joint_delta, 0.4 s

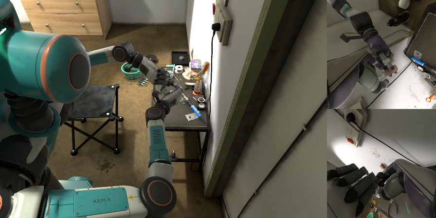R joints 92 -10 -97 85 156 29 4, 491 422 627, -27 96 -4, 96 26 -7, 13, tips 15 32 122, 24 60 122, 6 60 123, -8 28 65, -17 31 57. L joints -25 48 61 137 -91 45 80, 489 420 656, 86 33 -39, -29 94 17, 16, tips 15 -23 122, 15 -71 123, 6 -36 87, -8 -31 78, -18 -32 70. Torso joints 22. Camera 486 -317 1223, -2 70 -72, 100 2 0

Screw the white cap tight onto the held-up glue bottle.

R500500500500500500500487t503518493i499493498m499490495r500500498l501500501 L510483494484549489466496t500497500i500505500m500500500r500500499l500500501
